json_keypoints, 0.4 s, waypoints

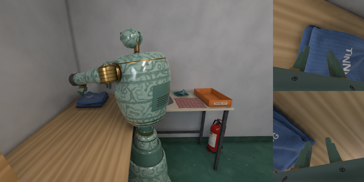R 498 -7 1008, 7 -2 -100, -98 -18 -7, 33. L 690 203 929, 41 6 -91, 68 -68 26, 41. Base. Camera -601 625 1357, 70 -64 -31, -68 -73 -4
{"right": {"points": [489.6, -4.4, 1127.3, 523.8, -2.0, 1009.3, 472.2, -11.4, 1005.9]}, "left": {"points": [640.6, 195.0, 1037.7, 711.3, 181.8, 936.9, 669.5, 223.6, 920.7]}, "base": [0.0, 0.0, 0.000]}

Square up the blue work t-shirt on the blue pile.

{"right": {"points": [503.7, 26.9, 1068.6, 561.6, 29.9, 959.9, 508.8, 40.5, 946.2]}, "left": {"points": [637.4, 198.9, 1024.9, 709.1, 186.2, 924.7, 667.2, 227.9, 908.3]}}
